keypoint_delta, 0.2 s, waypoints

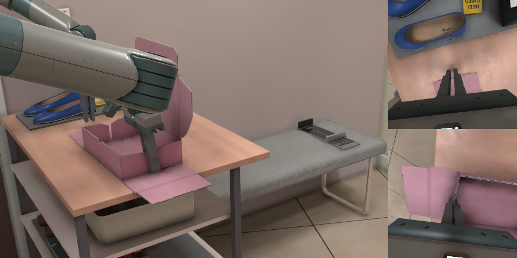R -129 570 1233, 12 99 8, -53 0 85, 2. L -363 553 1600, -4 100 6, 90 1 44, 10. Base. Camera 1331, -2 36 93, 100 5 0

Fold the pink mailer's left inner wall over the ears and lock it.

R501508499497500504502500496 L503508498503501501495501497 B500500500
